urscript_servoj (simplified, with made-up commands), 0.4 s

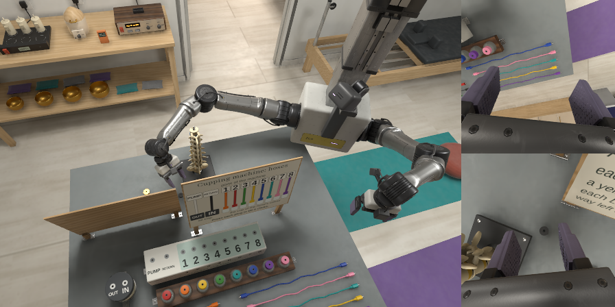R joints -29 105 22 68 -40 79 -78, 476 -627 151, 30 49 -82, 85 -53 0, 52. L joints 128 12 -100 56 -57 109 -133, 560 80 393, 0 0 -100, 0 100 0, 94. Torso joints 336. Base. Camera 1002 -340 1258, -54 -7 -84, -20 98 5
right: servoj([-0.5054, 1.8388, 0.3798, 1.1807, -0.7052, 1.3816, -1.3559])
right: rq_move(114)
left: servoj([2.2410, 0.2091, -1.7374, 0.9851, -1.0018, 1.9105, -2.3205])
left: rq_move(0)
set_torso([0.336])
set_base([0.000, 0.000, 0.0000])

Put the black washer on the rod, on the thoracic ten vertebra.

right: servoj([-0.6543, 1.8058, 0.3682, 1.2122, -0.6664, 1.2349, -1.4477])
set_base([0.000, 0.000, 0.0001])
